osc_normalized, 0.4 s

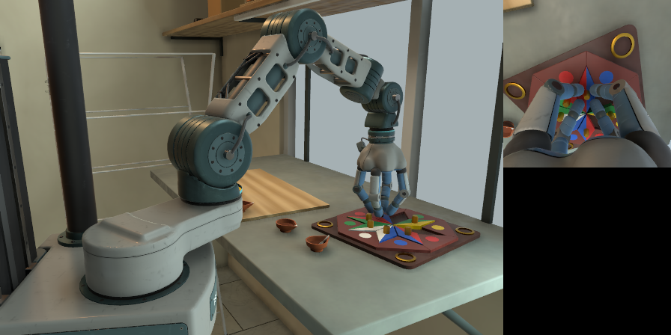R 580 325 40, 4 -4 -100, 78 -62 5, 22, tips 0 -21 157, 20 0 158, 0 20 158, -20 0 158. Base. Camera 175 -570 368, 10 97 -23, 99 -11 -2

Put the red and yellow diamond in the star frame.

[-0.004, 0.001, 0.050, 0.000, 0.000, 0.000, 0.68, 0.000, 0.000, 0.000, 0.000, 0.000, 0.000, 0.000, 0.000, 0.000, 0.000, 0.000, 0.000, 0.000, 0.000, 0.000]
